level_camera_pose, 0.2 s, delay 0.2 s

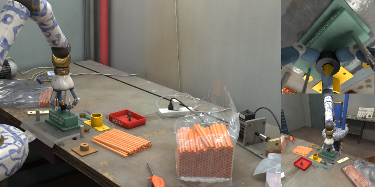R -299 650 1721, 0 100 0, 60 0 80, 26, tips 0 -21 131, 18 10 132, -19 9 131. Base. Camera 718, 1 32 95, 100 -2 0
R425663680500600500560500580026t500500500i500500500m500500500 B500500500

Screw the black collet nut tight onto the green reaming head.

R425663680500600500560500580011t500505498i493496496m507496496
